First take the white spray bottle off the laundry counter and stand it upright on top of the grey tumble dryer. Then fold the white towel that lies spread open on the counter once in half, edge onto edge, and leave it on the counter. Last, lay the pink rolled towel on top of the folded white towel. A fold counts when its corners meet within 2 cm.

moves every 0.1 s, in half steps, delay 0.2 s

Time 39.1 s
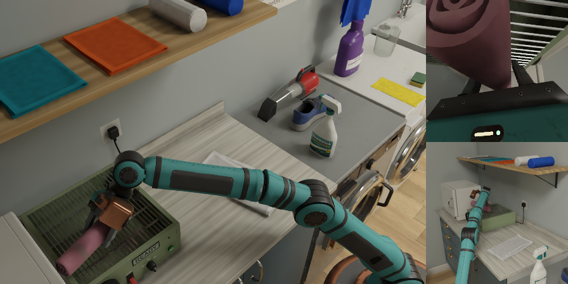C542 R414745421454579460582522448062

R571436542498508501500
R589450563500518500500
R599472578500528500500
R604490592500536500500
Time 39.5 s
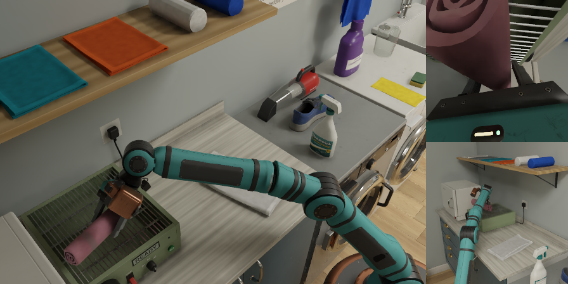C542 R423738426453579460581521445062

R606498597500542500500
R609500598502546499500
R609500598502550499500
R610500600502552499500
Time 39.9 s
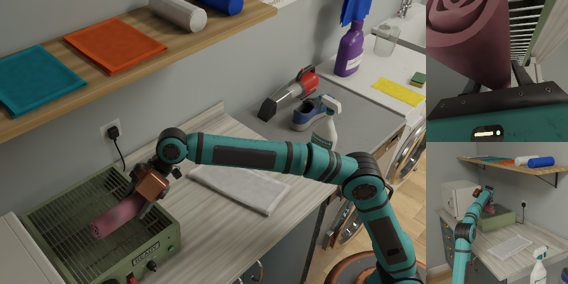C542 R441737442445579472567520428062

R610500600502554499500
R610504600502556499500
R610508600500558500500
R611514598501560502500
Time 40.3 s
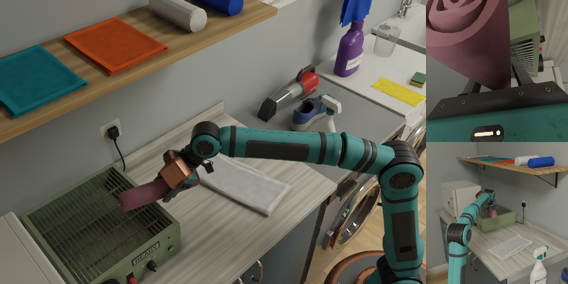C542 R460738460440579491540521411062

R611518600503562501500
R611524598502560499500
R610530596502560499500
R609538594502558499500
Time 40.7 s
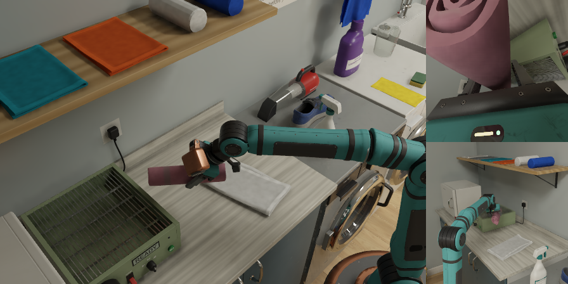C542 R477741476439579511509520403062

R609544592502556499500
R608548590502550499500
R607552588500546500500
R607556586500542500500
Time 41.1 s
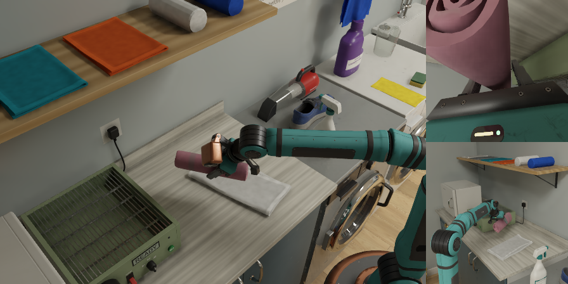C542 R499749495448579534471521407062

R600564580502538499500
R579576563501526497500
R552584543501516497500
R527576522
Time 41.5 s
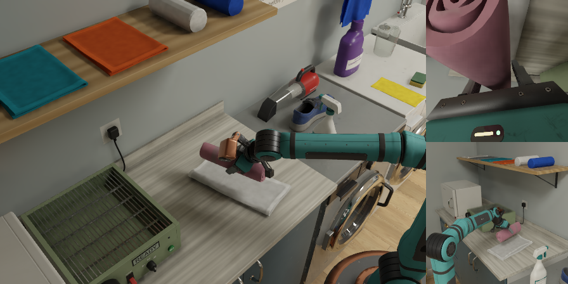C542 R517761510458579545449521417062

R512558508
R504530500
hold
R502498499
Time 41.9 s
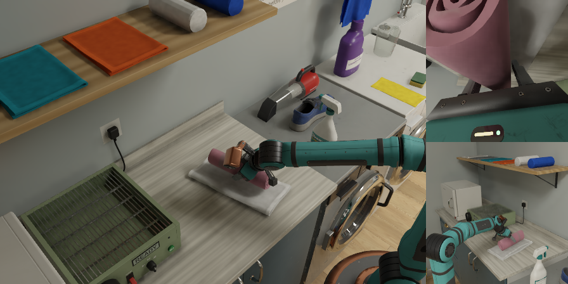C542 R522774514461579547445521419062

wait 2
R503498501501500502500
R503502501
R502506499
R504508499
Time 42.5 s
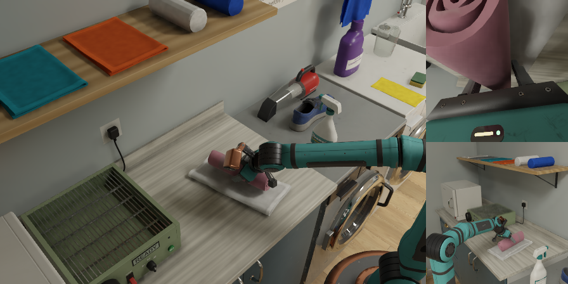C542 R522775514461579547445521419062

R504510499
R504510499
R502496499
hold
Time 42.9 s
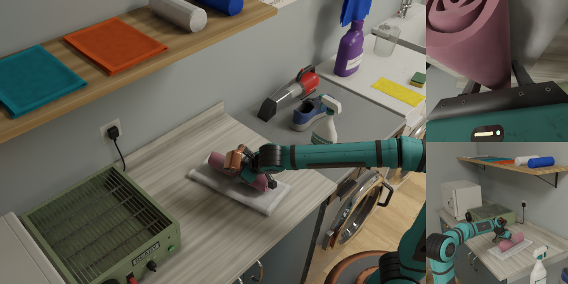C542 R522777514461579547445521419062

hold
hold
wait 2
R502498499500500500540
R502498499500500500540
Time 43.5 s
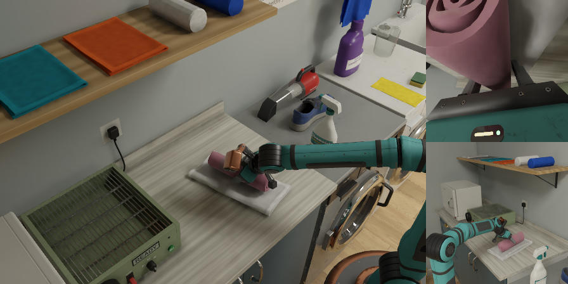C542 R522776514461579547445521419062

R502498499500500500540
R503498501501500502525
hold
hold
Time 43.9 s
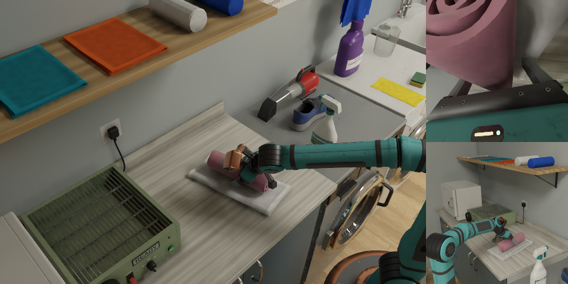C542 R522777514461579547445521419110

R504494499
R508484493
R514468486
R521448477
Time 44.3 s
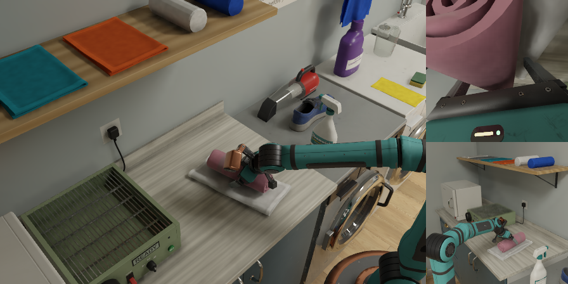C542 R522776514461579547445521419110

R528434471
R534424466
R541420466
R554418467
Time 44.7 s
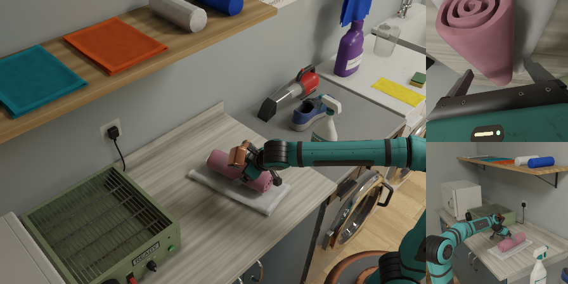C542 R525767510461579547445521419110

R567412467
R572414469
R569422472
R555442482
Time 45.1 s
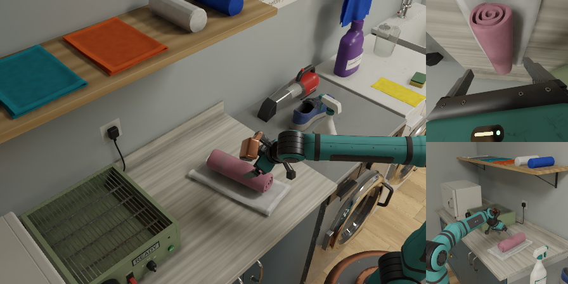C542 R533755504461579547445521419110

R540460487
R521478492
hold
hold
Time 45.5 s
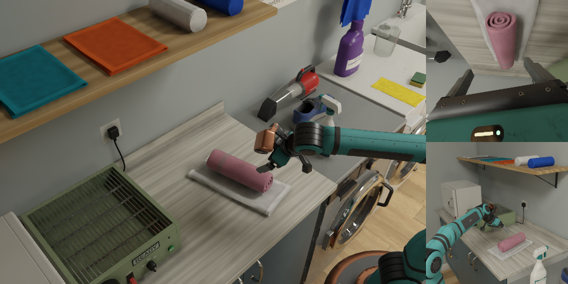C542 R544743500460579547445521419110

hold
hold
hold
hold
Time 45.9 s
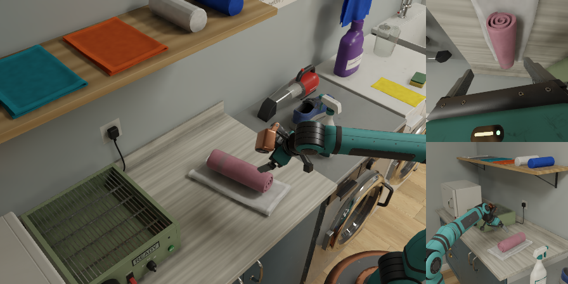C542 R544742500461579547445521419110

hold
hold
hold
hold
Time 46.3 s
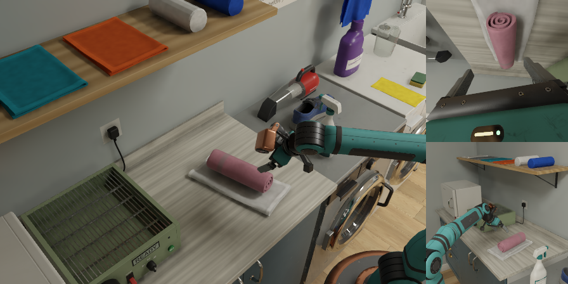C542 R544742500461579547445521419110

done
